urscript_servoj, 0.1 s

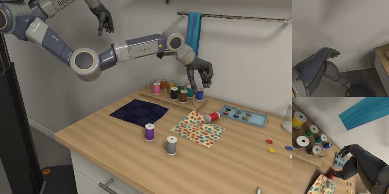R joints 24 65 -42 45 43 -56 -39, 745 -274 1010, 24 -28 -93, 81 58 4, 58, tips 15 10 125, 24 84 126, 6 81 125, -10 40 66, -21 39 60. L joints -90 83 61 109 -114 -91 40, 384 92 1171, 4 -6 -100, -46 -88 4, 96, tips 15 12 123, 21 -106 124, 4 -106 125, -13 -107 122, -28 -104 102. Torso joints 658. Camera 401 -1060 1364, 14 89 -43, 99 -15 0
servoj([0.4156, 1.1341, -0.7324, 0.7792, 0.7514, -0.9818, -0.6833]) # right
rq_move(102) # right
set_thumb([0.015, 0.010, 0.125]) # right
set_index([0.024, 0.084, 0.126]) # right
set_middle([0.006, 0.081, 0.125]) # right
set_ring([-0.010, 0.040, 0.066]) # right
set_little([-0.021, 0.039, 0.060]) # right
servoj([-1.5665, 1.4561, 1.0657, 1.8960, -1.9939, -1.5873, 0.6951]) # left
rq_move(0) # left
set_thumb([0.015, 0.012, 0.123]) # left
set_index([0.021, -0.106, 0.124]) # left
set_middle([0.004, -0.106, 0.125]) # left
set_ring([-0.013, -0.107, 0.122]) # left
set_little([-0.028, -0.104, 0.102]) # left
set_torso([0.658])

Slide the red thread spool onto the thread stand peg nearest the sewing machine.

servoj([0.4229, 1.1458, -0.7349, 0.7337, 0.7016, -0.9319, -0.6607]) # right
rq_move(79) # right
set_thumb([0.015, 0.006, 0.124]) # right
set_index([0.024, 0.088, 0.125]) # right
set_middle([0.007, 0.088, 0.125]) # right
